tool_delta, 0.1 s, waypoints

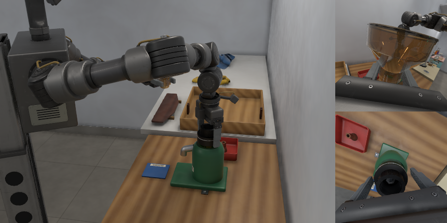R 126 595 1087, 0 100 1, 38 1 -93, 102. L -15 503 1386, 59 0 -81, -81 0 -59, 50. Base. Camera 1553, -1 42 91, 100 2 0

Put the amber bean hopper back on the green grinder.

R501500499499500440500 L500500500500499500490 B500500500
